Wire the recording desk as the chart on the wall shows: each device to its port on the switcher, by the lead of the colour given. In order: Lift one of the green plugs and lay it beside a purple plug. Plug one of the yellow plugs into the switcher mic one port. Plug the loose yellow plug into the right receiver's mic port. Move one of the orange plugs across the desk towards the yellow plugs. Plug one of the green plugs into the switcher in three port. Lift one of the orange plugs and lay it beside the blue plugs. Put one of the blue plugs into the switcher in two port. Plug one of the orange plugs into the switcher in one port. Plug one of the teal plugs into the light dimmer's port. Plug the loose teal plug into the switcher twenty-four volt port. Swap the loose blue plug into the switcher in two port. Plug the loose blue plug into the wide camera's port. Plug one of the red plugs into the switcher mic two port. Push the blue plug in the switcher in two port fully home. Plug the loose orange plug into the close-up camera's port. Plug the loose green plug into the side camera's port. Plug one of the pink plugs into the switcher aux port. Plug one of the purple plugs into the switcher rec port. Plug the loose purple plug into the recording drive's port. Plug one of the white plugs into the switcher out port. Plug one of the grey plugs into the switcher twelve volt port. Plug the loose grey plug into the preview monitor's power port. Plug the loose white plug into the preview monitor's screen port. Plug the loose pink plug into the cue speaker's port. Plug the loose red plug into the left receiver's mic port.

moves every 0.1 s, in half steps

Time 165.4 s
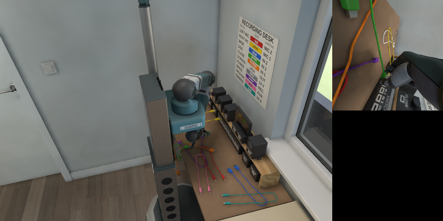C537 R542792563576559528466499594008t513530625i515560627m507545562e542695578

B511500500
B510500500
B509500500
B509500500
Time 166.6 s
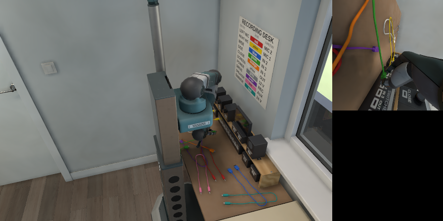C537 R551793565575559528466499594008t513530625i515560627m507545562e552695580

hold
hold
B501500500
B502500500
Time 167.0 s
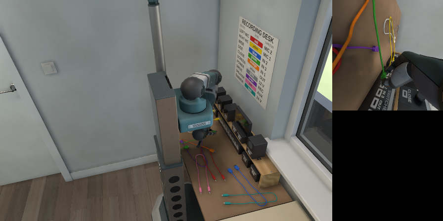C537 R551792565576559528466499594008t513530625i515560627m507545562e552695580

B502500500
B503500500
B504500500
B504500500
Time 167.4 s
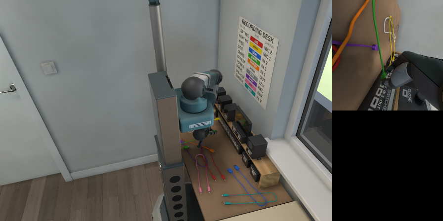C537 R552792565576559528466499594008t513530625i515560627m507545562e553695580

B504500500
B505500500
B505500500
B505500500
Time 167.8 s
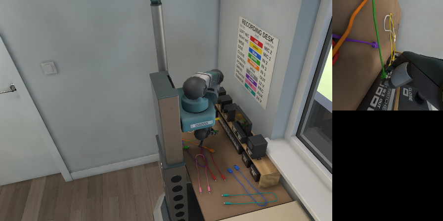C537 R554792566575559528466499594008t513530625i515560627m507545562e555695581

B505500500
B506500500
B506500500
B505500500
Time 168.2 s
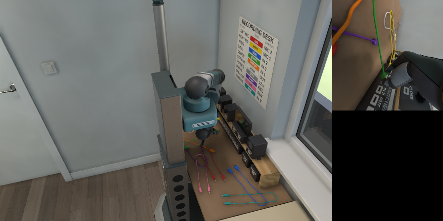C537 R557792566575559528466499594008t513530625i515560627m507545562e558695581

B504500500
B504500500
B503500500
B503500500
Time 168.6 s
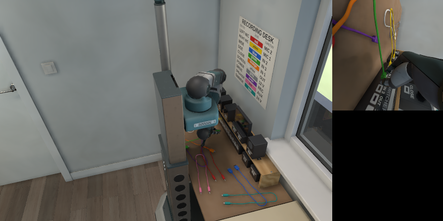C537 R558792566575559528466499594008t513530625i515560627m507545562e559695581

hold
B502500500
hold
hold
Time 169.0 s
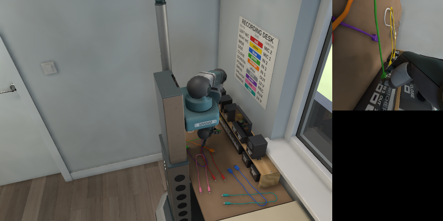C537 R559792567576559528466499594008t513530625i515560627m507545562e560695582

hold
hold
hold
R518508504500506500500
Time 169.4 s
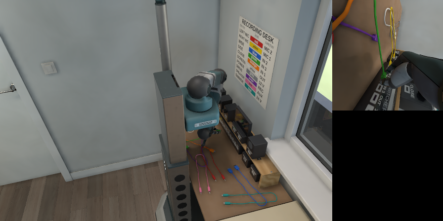C537 R559792567576559528466499594008t513530625i515560627m507545562e560695582

R533516510500510500500
R537516511500510500500
R529510507500508500500
R518502504500506500500
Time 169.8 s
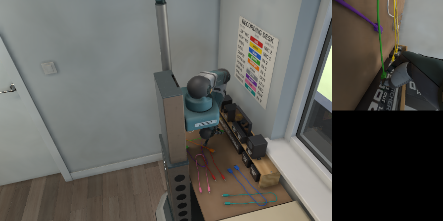C537 R566795568577559523473499596008t513530625i515560627m507545562e565694579

hold
R500500500
hold
R500500500
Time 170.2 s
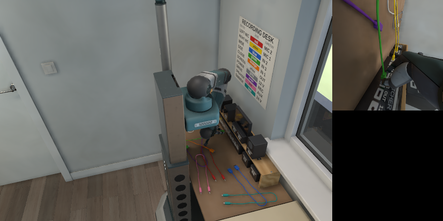C537 R566795568578559522474499596008t513530625i515560627m507545562e566694579

hold
hold
hold
hold
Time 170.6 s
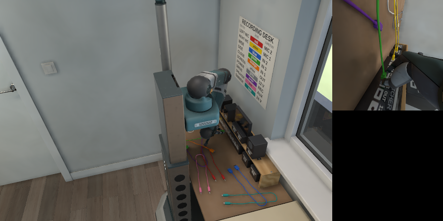C537 R567795568578559522474499596008t513530625i515560627m507545562e566694579

hold
hold
hold
hold
